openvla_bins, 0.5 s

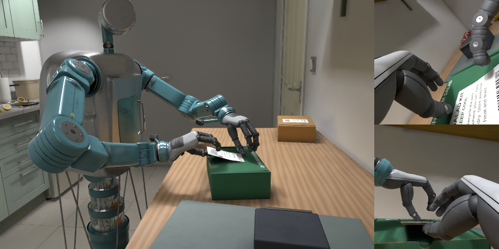R 77 76 882, 83 31 46, 54 -60 -59, 24, tips 15 27 125, 21 65 125, 4 65 125. L 184 77 880, 28 92 -28, -38 37 85, 34, tips 12 -18 126, 21 -67 125, 4 -67 125. Base. Camera 1230, -4 -98 -21

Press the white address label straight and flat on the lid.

148 128 124 128 128 128 65 128 128 128 128 128 128 128 128 128 127 125 128 128 128 128 72 131 121 127 128 128 128 128 128 128 128 128 128
